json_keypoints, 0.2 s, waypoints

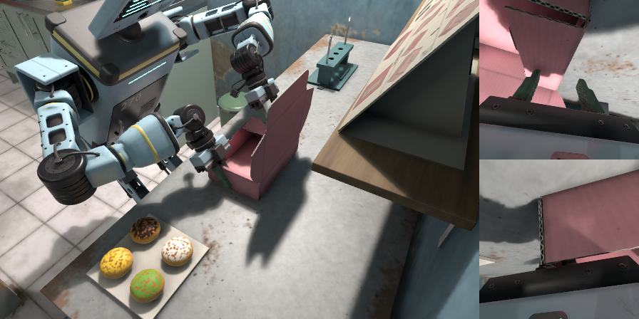R 575 -143 23, 56 -1 -83, 2 100 0, 9. L 597 96 90, 56 -9 -82, 2 100 -9, 66. Camera 940 -627 657, -41 61 -67, 85 53 -3
{"right": {"points": [507.6, -141.2, 122.6, 574.7, -157.0, 23.3, 575.3, -128.0, 23.4]}, "left": {"points": [529.3, 106.2, 189.2, 597.5, 138.2, 86.5, 595.8, 52.9, 94.5]}}

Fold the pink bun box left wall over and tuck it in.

{"right": {"points": [510.3, -141.0, 106.7, 578.7, -152.5, 8.2, 579.2, -132.5, 8.3]}, "left": {"points": [528.4, 94.8, 158.7, 597.3, 134.3, 59.0, 597.0, 48.5, 61.8]}}
